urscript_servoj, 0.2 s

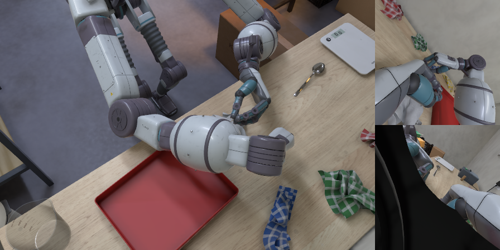R joints 104 13 -36 63 80 -102 -57, 874 -30 894, -4 0 -100, -13 99 0, 0, tips 19 53 151, 33 64 155, 5 64 155. L joints 72 32 -38 125 27 -51 125, 745 -52 969, 26 -96 -7, -93 -27 25, 0, tips 21 -47 152, 30 -62 154, 5 -63 153. Torso joints 279. Base. Camera 1069 -467 1790, -41 29 -87, 58 82 0
servoj([1.8177, 0.2342, -0.6259, 1.0978, 1.3940, -1.7826, -0.9984]) # right
rq_move(255) # right
set_thumb([0.019, 0.053, 0.151]) # right
set_index([0.033, 0.064, 0.155]) # right
set_middle([0.005, 0.064, 0.155]) # right
servoj([1.2533, 0.5560, -0.6581, 2.1792, 0.4730, -0.8848, 2.1735]) # left
rq_move(255) # left
set_thumb([0.021, -0.047, 0.152]) # left
set_index([0.030, -0.062, 0.154]) # left
set_middle([0.005, -0.063, 0.153]) # left
set_torso([0.279])
set_base([0.000, 0.000, 0.0000])

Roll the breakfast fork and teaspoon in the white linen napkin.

servoj([1.8185, 0.2338, -0.6266, 1.0958, 1.3941, -1.7828, -0.9994]) # right
set_thumb([0.020, 0.055, 0.151]) # right
set_index([0.032, 0.062, 0.154]) # right
set_middle([0.005, 0.063, 0.155]) # right
servoj([1.2528, 0.5556, -0.6585, 2.1783, 0.4730, -0.8850, 2.1736]) # left
set_thumb([0.024, -0.076, 0.140]) # left
set_index([0.029, -0.043, 0.144]) # left
set_middle([0.007, -0.051, 0.147]) # left
set_base([0.000, 0.000, -0.0002])
